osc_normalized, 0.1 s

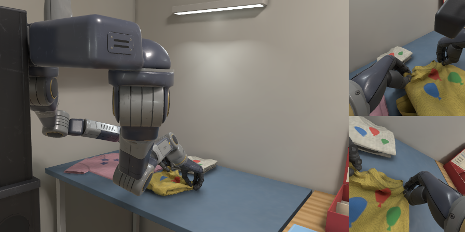R 621 21 16, 10 3 -99, 90 -42 8, 0, tips 17 48 120, 21 61 126, 4 59 125, -13 54 122, -27 55 109. L 649 165 42, 10 -46 -88, -92 29 -26, 0, tips 18 -45 122, 22 -59 126, 4 -55 125, -13 -51 121, -28 -53 110. Base. Camera -344 -623 484, 78 60 -16, 61 -79 4

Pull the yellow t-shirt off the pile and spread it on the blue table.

[0.000, 0.000, 0.000, 0.000, 0.000, 0.000, 1.00, 0.001, 0.007, -0.004, 0.000, 0.000, 0.000, 0.000, 0.000, 0.000, 0.000, -0.009, 0.000, 0.000, 0.000, 0.000, 0.000, 0.000, 0.000, 0.000, 0.000, 0.000, 1.00, 0.000, 0.000, 0.000, 0.000, 0.000, 0.000, 0.000, 0.000, 0.000, 0.000, 0.000, 0.000, 0.000, 0.000, 0.000, 0.000, 0.000, 0.000]
